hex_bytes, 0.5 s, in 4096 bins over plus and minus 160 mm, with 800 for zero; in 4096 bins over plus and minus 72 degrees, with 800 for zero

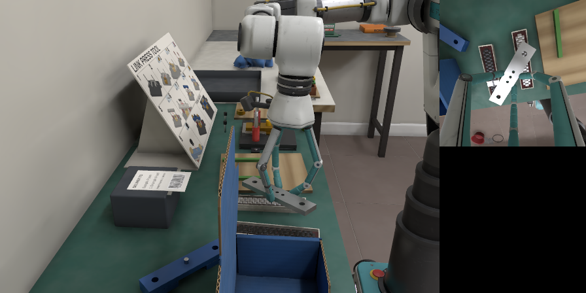R 111 420 668, -7 100 -2, 74 6 67, 33, tips 0 -28 199, 16 13 197, -15 13 198. Base. Camera 480, -1 43 90, 100 2 0

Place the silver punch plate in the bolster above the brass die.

C2AB5C6797E281497FEA380080080080E7F78047D37F580B800800800
